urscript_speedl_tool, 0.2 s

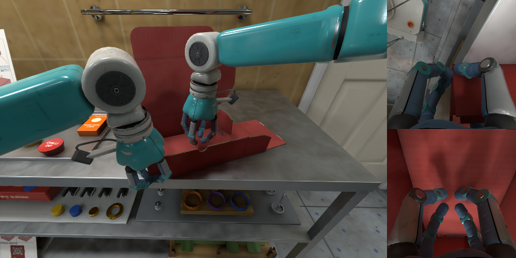R 11 267 349, -8 100 2, -41 -2 -91, 20, tips 0 -17 123, 15 0 122, 0 16 122, -15 0 123. L -86 277 222, 7 100 7, -91 3 40, 8, tips 0 14 118, 5 0 114, 0 -7 115, -11 0 118. Base. Head 0 34. Camera 1055, 0 57 82, 100 0 0

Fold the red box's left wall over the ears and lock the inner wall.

speedl(in_tool([-0.059, 0.039, -0.136, -0.23, -0.34, -0.03]), a=5) # right
rq_move(228) # right
set_thumb([0.000, 0.037, -0.003]) # right
set_index([-0.028, 0.000, -0.001]) # right
set_middle([0.000, -0.026, 0.000]) # right
set_ring([0.026, 0.000, 0.001]) # right
speedl(in_tool([0.000, 0.000, 0.000, 0.00, 0.00, 0.00]), a=5) # left
rq_move(255) # left
set_thumb([0.000, 0.000, 0.000]) # left
set_index([0.007, -0.008, 0.009]) # left
set_middle([0.000, 0.000, 0.000]) # left
set_ring([-0.001, 0.005, -0.001]) # left
set_base([0.000, 0.000, 0.00])
set_head([0.00, 0.00])
